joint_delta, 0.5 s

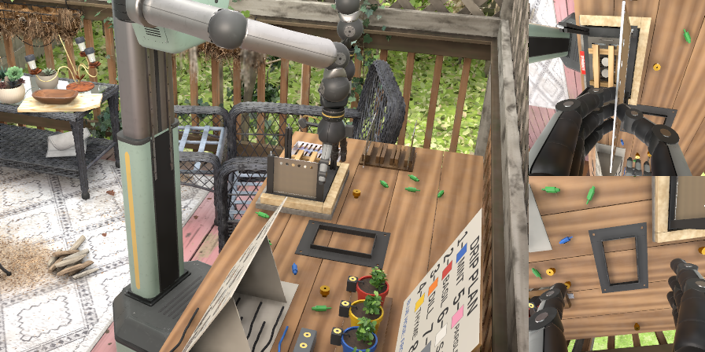R joints 90 12 -109 58 -73 10 35, 645 -123 251, -1 1 -100, -21 98 1, 126, tips 0 -74 145, 23 73 147, 0 73 147, -23 73 146. L joints 104 32 -114 98 -70 18 -9, 513 146 323, -13 -11 -99, 96 25 -16, 0, tips 0 7 144, 23 -7 146, 0 -6 147, -23 -6 146. Torso joints 935. Base. Camera 1361 -1646 1113, -46 75 -47, 85 53 2

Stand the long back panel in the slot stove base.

R500500500501500500500500t500500500i500499500m500500500r500499500 L490487499483505497497500t500472482i500516492m500519491r500517492 B500500500
